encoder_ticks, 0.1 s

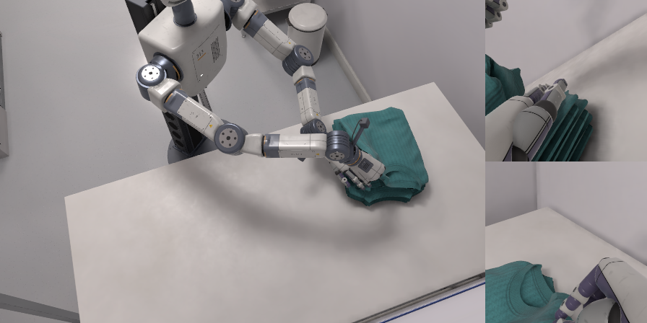R joints 83 7 -63 38 63 -54 47, 820 -31 190, 8 49 -87, 99 -16 0, 0, tips 16 37 126, 17 50 125, 6 45 63, -10 43 56, -22 41 51. L joints 62 6 -71 64 8 -53 63, 745 -40 26, 37 -5 -93, -92 12 -38, 28, tips 55 -104 74, 27 -141 99, 5 -152 104, -18 -145 98, -40 -122 85. Torso joints 633. Base. Camera 810 -722 1333, -29 37 -89, 83 56 -4
2996,2130,1331,2481,2759,1433,2584,0,16,37,126,17,50,125,6,45,63,-10,43,56,-22,41,51,2749,2117,1237,2773,2142,1444,2769,28,55,-104,74,27,-141,99,5,-152,104,-18,-145,98,-40,-122,85,633,0,0,2048

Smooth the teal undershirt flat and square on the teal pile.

2995,2130,1331,2481,2760,1434,2583,0,17,59,117,21,30,116,6,45,63,-10,44,55,-21,41,51,2749,2098,1236,2739,2125,1463,2776,28,55,-104,74,27,-143,98,5,-153,103,-18,-146,97,-39,-123,85,633,0,0,2048
